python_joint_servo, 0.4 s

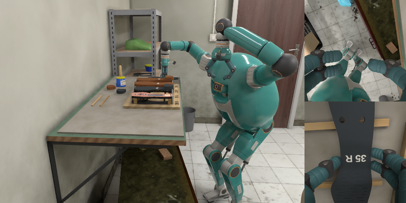R joints 123 127 -84 127 110 -93 -36, 331 -428 48, 1 1 -100, 44 90 2, 43, tips 0 -30 144, 12 30 146, -12 30 146. L joints 128 92 -55 116 -54 115 16, 367 272 199, 0 0 -100, 65 -76 0, 35, tips 0 27 130, 12 -26 131, -12 -26 131. Torso joints 371. Base. Camera 1062 1178 466, -34 -88 -33, -93 37 -1
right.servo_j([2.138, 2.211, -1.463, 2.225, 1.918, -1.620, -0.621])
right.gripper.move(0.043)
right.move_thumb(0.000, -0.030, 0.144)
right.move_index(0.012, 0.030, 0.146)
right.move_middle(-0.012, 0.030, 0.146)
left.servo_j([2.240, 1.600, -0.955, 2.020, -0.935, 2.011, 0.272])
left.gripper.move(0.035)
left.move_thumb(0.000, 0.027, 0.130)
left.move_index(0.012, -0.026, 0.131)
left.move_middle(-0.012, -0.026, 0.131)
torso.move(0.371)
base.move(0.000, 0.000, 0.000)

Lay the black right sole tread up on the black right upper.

right.servo_j([2.205, 1.973, -1.272, 2.122, 2.042, -1.795, -0.408])
right.gripper.move(0.027)
right.move_thumb(0.000, -0.005, 0.136)
right.move_index(0.012, 0.010, 0.141)
right.move_middle(-0.012, 0.010, 0.141)
left.move_thumb(0.000, 0.026, 0.130)
left.move_index(0.012, -0.025, 0.131)
left.move_middle(-0.012, -0.025, 0.131)
